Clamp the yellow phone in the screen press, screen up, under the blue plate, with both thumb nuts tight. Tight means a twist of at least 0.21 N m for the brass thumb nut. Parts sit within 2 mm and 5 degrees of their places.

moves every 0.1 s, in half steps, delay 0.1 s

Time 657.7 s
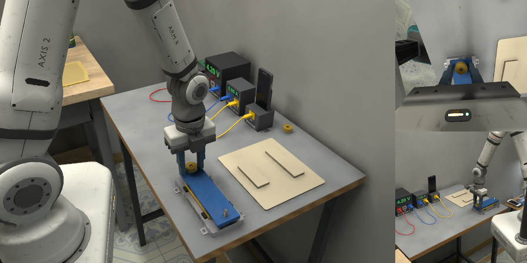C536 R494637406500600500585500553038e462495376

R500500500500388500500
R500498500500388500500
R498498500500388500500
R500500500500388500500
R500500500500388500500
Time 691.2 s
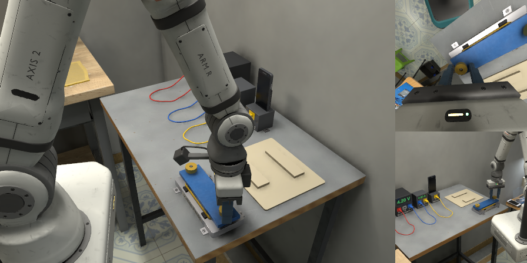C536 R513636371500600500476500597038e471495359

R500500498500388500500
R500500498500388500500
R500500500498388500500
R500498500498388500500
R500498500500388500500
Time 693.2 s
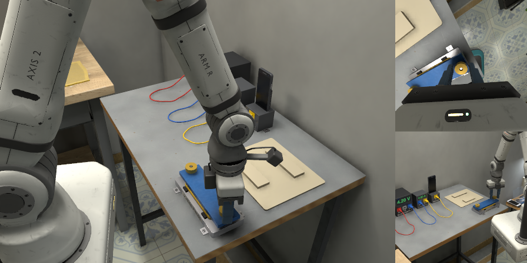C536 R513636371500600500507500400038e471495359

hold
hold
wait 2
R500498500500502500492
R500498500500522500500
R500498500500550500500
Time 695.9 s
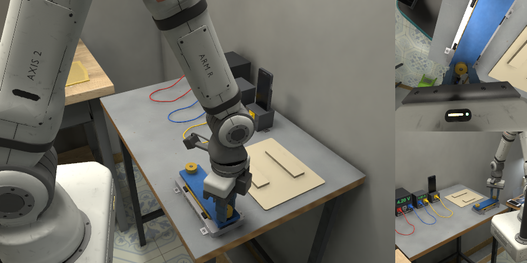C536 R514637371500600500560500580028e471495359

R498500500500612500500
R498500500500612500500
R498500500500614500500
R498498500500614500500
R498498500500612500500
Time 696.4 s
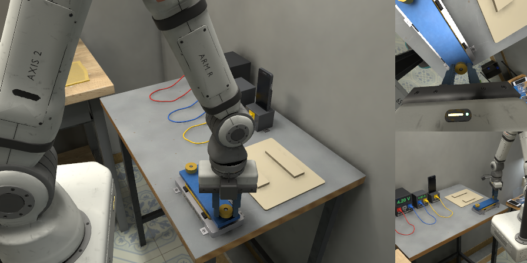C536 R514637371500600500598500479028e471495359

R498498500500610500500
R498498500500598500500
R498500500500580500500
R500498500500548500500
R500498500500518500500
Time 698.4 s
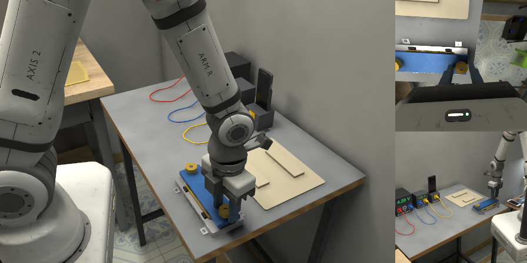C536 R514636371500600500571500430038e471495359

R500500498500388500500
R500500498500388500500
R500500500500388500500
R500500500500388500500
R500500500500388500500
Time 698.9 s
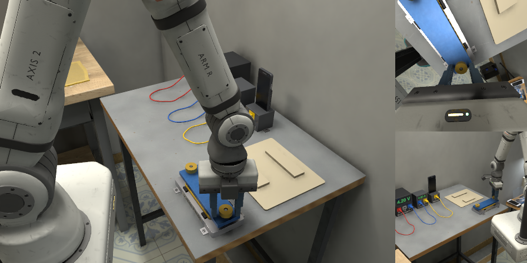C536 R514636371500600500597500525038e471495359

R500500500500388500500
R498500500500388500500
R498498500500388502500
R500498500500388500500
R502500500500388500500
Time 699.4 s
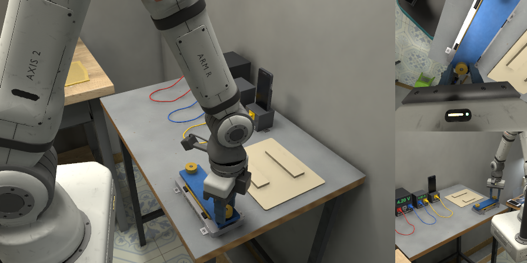C536 R513636371500600500538500593038e471495359

R500500500500386500500
R500500500500386500500
R500500500500388500500
R500500500500388500500
R500500500500388500500
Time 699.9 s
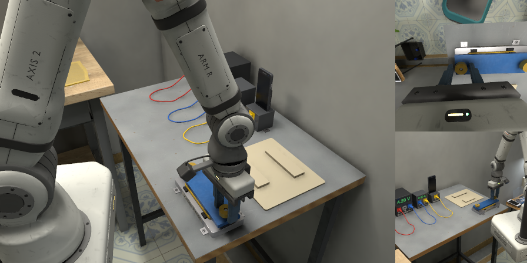C536 R514636371500600500432500573038e471495358

R500500500500388500500
R500500500500388500500
R500498500500388498500
R500498500500388498500
R498500500500388500500
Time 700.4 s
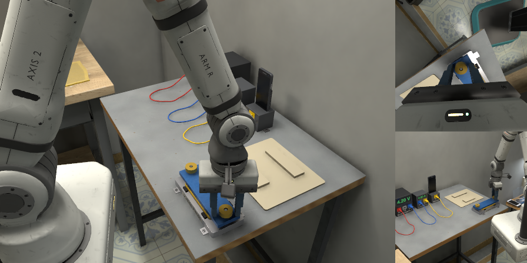C536 R514636371500600500401500489038e471495359

R500500500500388500500
R500500500500388500500
R500500500500388500500
R500500500500394500500
R500500500500410500500
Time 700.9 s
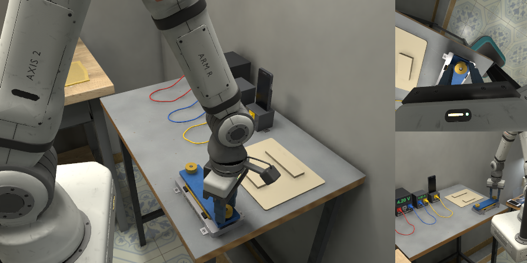C536 R514636371500600500468500405038e471495359

R500498498500436500500
R500500500500468500500
R500500500
hold
hold
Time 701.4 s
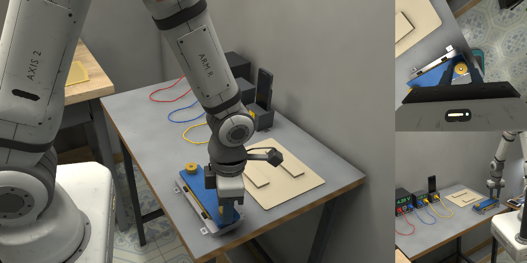C536 R514636371500600500507500400038e471495359

R500500500500500500485
R500500500
hold
hold
hold
hold
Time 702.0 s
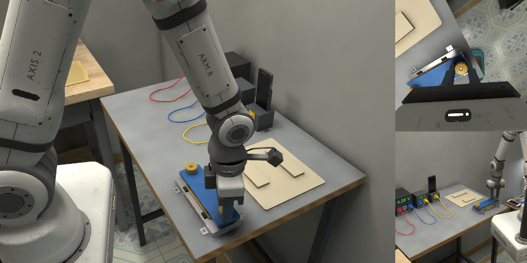C536 R514636371500600500507500400029e471495359

R500498500500510500492
R500500500500536500500
R500500500500564500500
R500500500500590500500
R500500500500606500500
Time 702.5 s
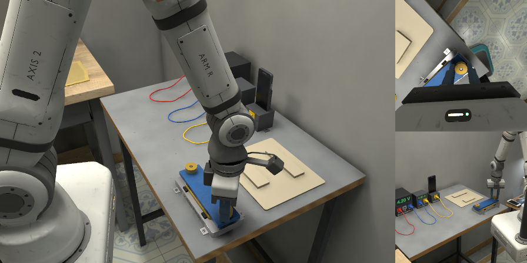C536 R514636371500600500473500404028e471495359

R500500500500612500500
R500500500500612500500
R500500500500612500500
R500500498500612500500
R500500498500612500500
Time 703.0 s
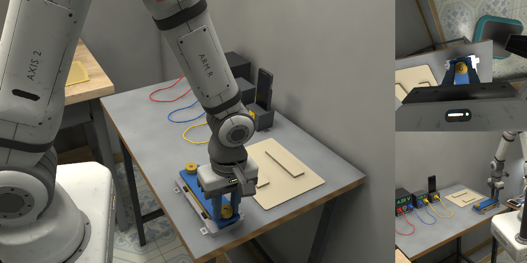C536 R514636371500600500402500483028e471495359

R498500498500614500500
R498500498500614500500
R498500498500612500500
R498500498500612500500
R498500498500612500500
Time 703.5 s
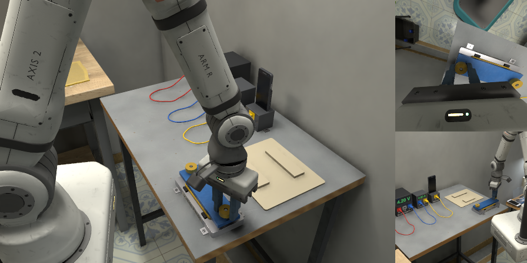C536 R514636371500600500435500576028e471495359

R498500498500612500500
R498500498500612502500
R498500500500612502500
R498500500500612500500
R498500500500612500500
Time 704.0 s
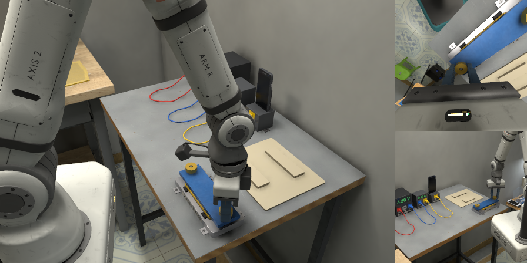C536 R514637371500600500532500595028e471495359

R498500500500614500500
R498500500500614500500
R498500500500612500500
R498500500500612500500
R498500500500612500500
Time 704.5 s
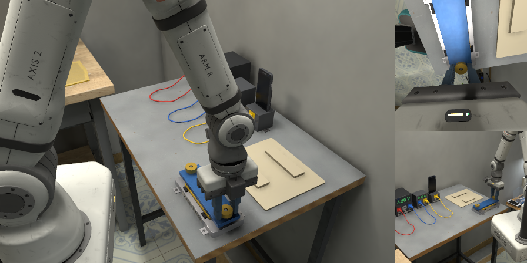C536 R514637371500600500598500520028e471495359

R498500500500612500500
R498500500500612500500
R498500500500612500500
R498500500500606500500
R500500500500590500500
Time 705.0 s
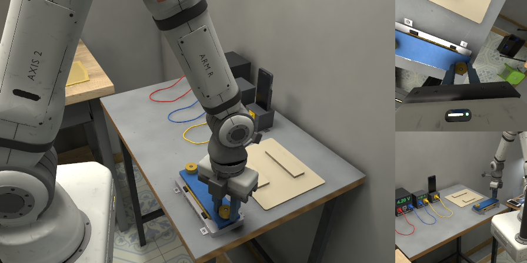C536 R514637371500600500569500427028e471495359

R500500500500564500500
R500500500500532500500
R500500500500510500500
hold
hold
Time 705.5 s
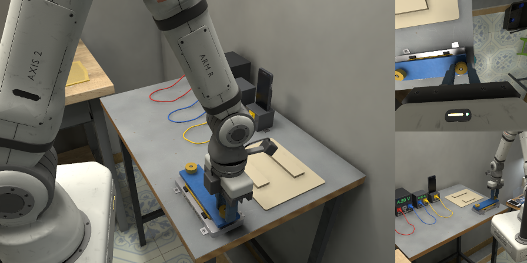C536 R514637371500600500544500410028e472495359

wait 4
R500502500500500500510
hold
hold
hold
R498498500500490500500
R500498500500464500500
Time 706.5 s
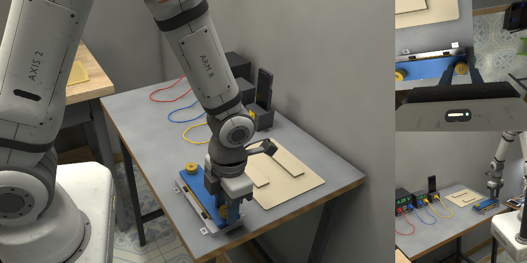C536 R514637371500600500544500410038e472496359

R500500500500436500500
R500500500500410500500
R500500500500394500500
R500500500500388500500
R500500500500388500500
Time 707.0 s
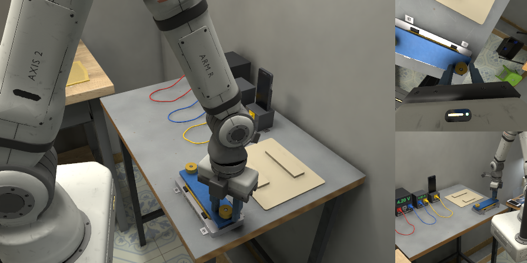C536 R514637371500600500593500464038e472496359

R500500500500388500500
R500498500500388500500
R500498498500388502500
R500500498500388502500
R500500500500386500500
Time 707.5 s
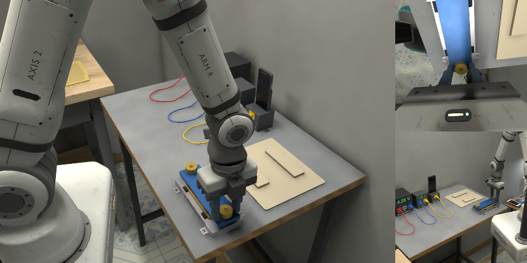C536 R514637371500600500585500553038e472495359

R500500500500386500500
R498500500500388500500
R500500500500388500500
R500500500500388500500
R500500500500388500500
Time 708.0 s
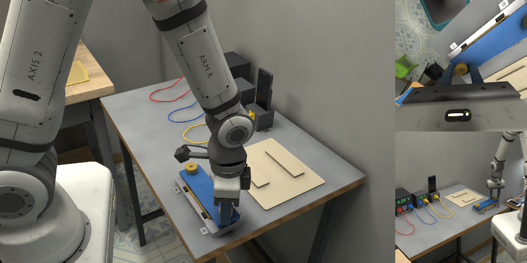C536 R514637371500600500487500599038e472495359

R500500500500388500500
R500500500500388500500
R500498500500388500500
R500498500500388500500
R500500500500388500500
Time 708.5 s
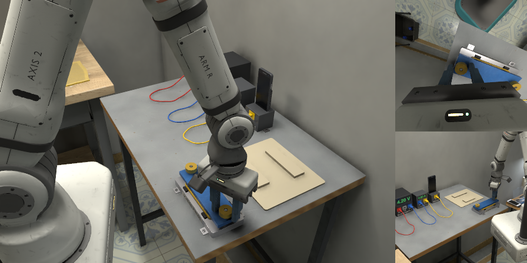C536 R514637371500600500408500539038e471495359

R500500500500388500500
R500500500500386500500
R500500500500386500500
R498500500500388500500
R500500500500388500500
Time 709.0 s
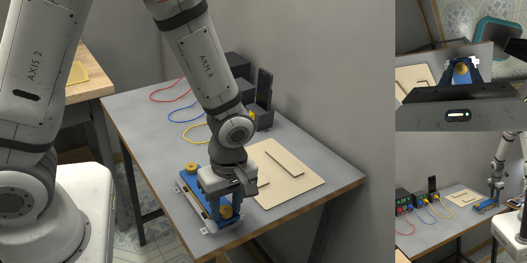C536 R514637371500600500420500441038e472496359

R500500500500388498500
R500500500500394498500
R500498500500412500500
R500498500500436500500
R500500500500468500500
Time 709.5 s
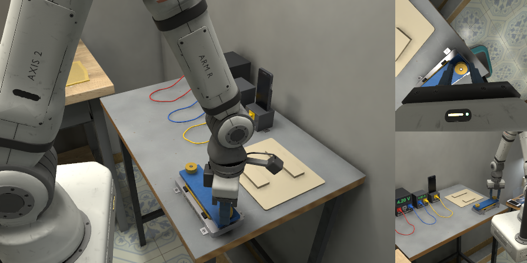C536 R514637371500600500498500400038e472495359

hold
hold
R500500500500500500484
hold
hold
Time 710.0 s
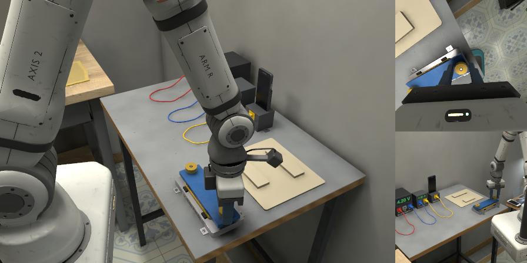C536 R514637371500600500507500400029e472496359

hold
R500500500500502500500
R500500500500524500492
R500500500500550500500
R500500500500578500500
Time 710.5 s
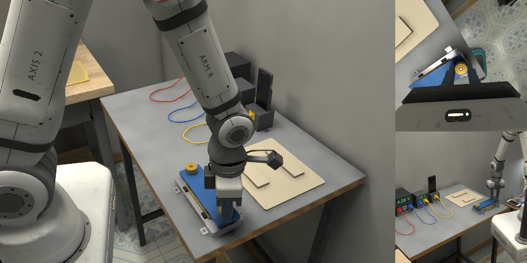C536 R514637371500600500489500401028e472496359

R500500500500600500500
R500500500500610500500
R500500500500612500500
R500500498500612500500
R500500498500612500500
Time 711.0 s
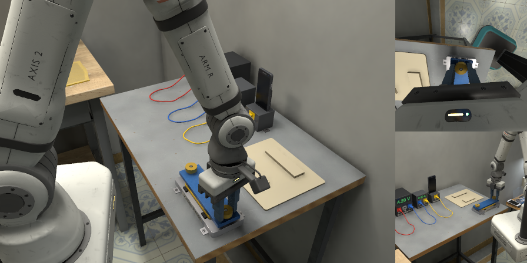C536 R514637371500600500411500454028e472496359

R500500498500612500500
R500500498500614500500
R500500498500614500500
R498500498500612500500
R498500498500612500500
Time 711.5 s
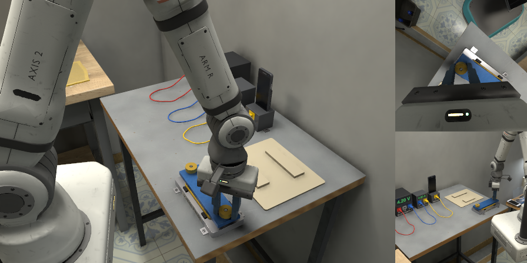C536 R514637371500600500410500544028e472496359

R498500498500612500500
R498500498500612500500
R498500498500612500500
R498500498500612500500
R498500500500614500500
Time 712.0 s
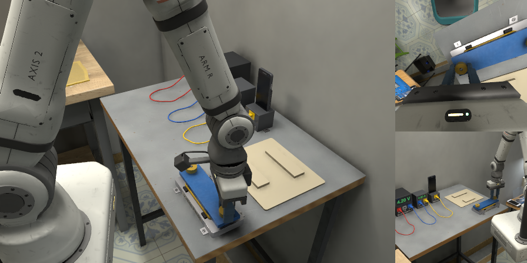C536 R514637371501600500502500600028e472496359

R498500500500614502500
R498500500500612502500
R498500500500612500500
R498500500500612500500
R498500500500612500500
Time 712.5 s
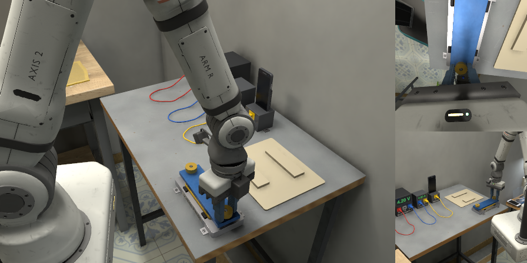C536 R514637371500600500582500558028e472496359

R498500500500612500500
R498500500500612500504
R498500500500614500500
R498500500500614500500
R500500500500612500500
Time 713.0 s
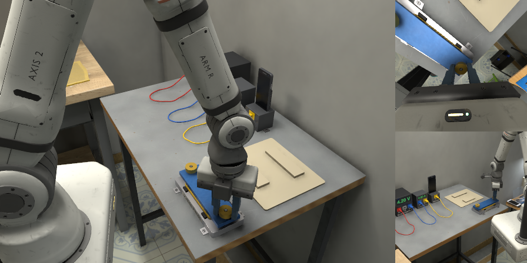C536 R514637371500600500591500459028e472496359

R500500500500596500500
R500500500500578500500
R500500500500548500500
R500500500500520500500
hold
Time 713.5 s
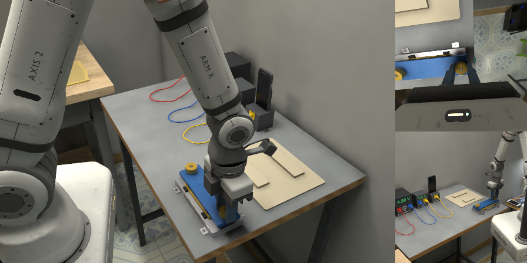C536 R514637371500600500545500411028e472496359

hold
R500500500500498500510
hold
R500500500500500500500
hold
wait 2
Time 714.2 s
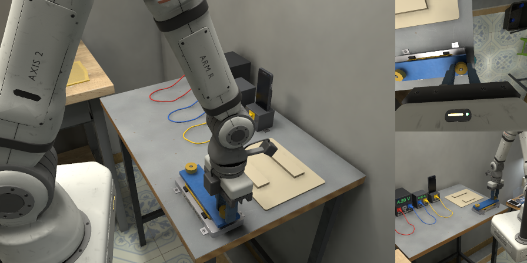C536 R514637371500600500544500410028e472496359

hold
hold
R500498500500498500500
R500498500500478500500
R500500500500450500500
R500500500500424500500
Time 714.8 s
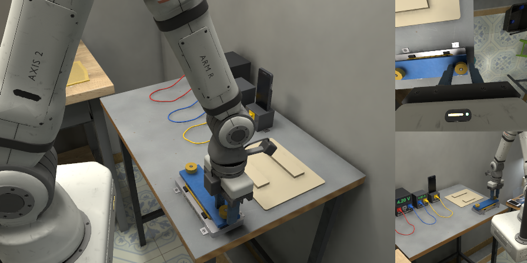C536 R514637371500600500550500413038e472496359

R500500500500408500500
R498500500500402500500
R498500500500400500500
R500498500500398500500
R500498498500398500500
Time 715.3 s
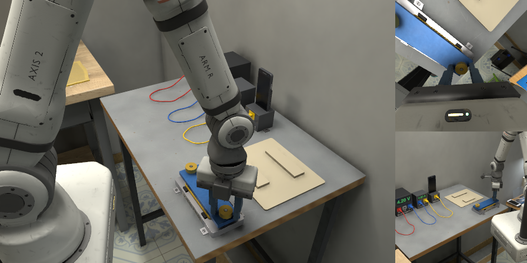C536 R513637371500600500599500486038e472496359

R500500498500398500500
R500500500500398500500
R500500500500398500500
R500500500500400500500
R500500500500400502500
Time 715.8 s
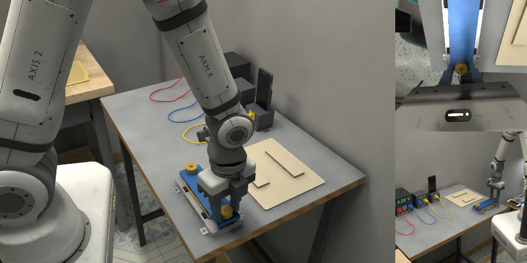C536 R514637371501600500569500572038e472496359

R500500500500400502500
R500500500500410500500
R500500500500424498500
R500500500500452500500
hold
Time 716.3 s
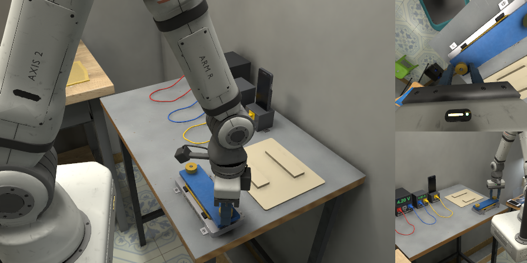C536 R514637371500600500497500600038e472496359

R500500500500496500500
hold
R500498500500500500482
hold
hold
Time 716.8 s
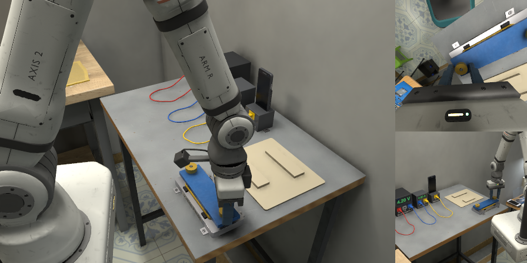C536 R514637371500600500493500600038e472496359

hold
hold
hold
R498500500500502500500
R498500500500524500500
R498500500500552500500
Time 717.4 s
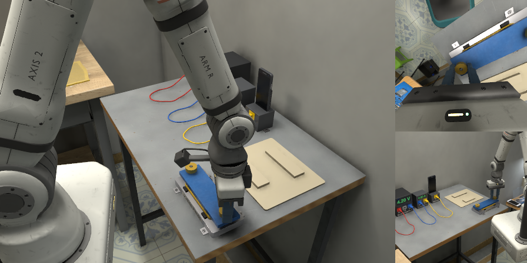C536 R514637371500600500495500600028e472496359

R498500500500568500500
R498500500500570500500
R498500500500570500500
R498500500500570500500
R498500500500558500500
